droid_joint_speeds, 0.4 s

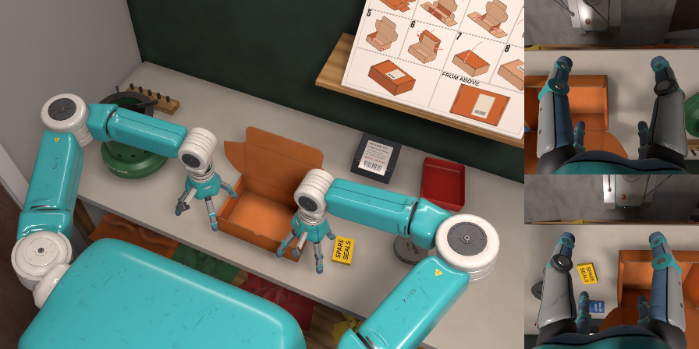R joints 102 53 -89 118 103 -76 40, 372 -138 1007, -1 -2 -100, 72 69 -2, 126, tips 0 -70 125, 70 0 124, 0 71 124, -66 0 127. L joints 90 50 -74 117 97 -86 38, 378 131 1010, 1 0 -100, -68 73 0, 126, tips 0 73 123, 73 0 123, 0 -73 123, -73 0 123. Torso joints 455. Base. Camera -138 -227 1945, 56 23 -80, 39 -92 1

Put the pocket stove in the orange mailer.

[-0.01, -0.01, 0.00, -0.03, 0.00, 0.00, -0.02, 0.00, 0.000, 0.000, 0.000, 0.000, 0.000, 0.000, 0.000, -0.004, -0.001, 0.000, 0.000, 0.000, -0.01, -0.01, 0.00, -0.03, 0.00, 0.00, -0.02, 0.00, 0.000, 0.000, 0.000, 0.000, 0.000, 0.000, 0.000, 0.000, 0.000, 0.000, 0.000, 0.000, 0.000, 0.026, 0.000, 0.000]
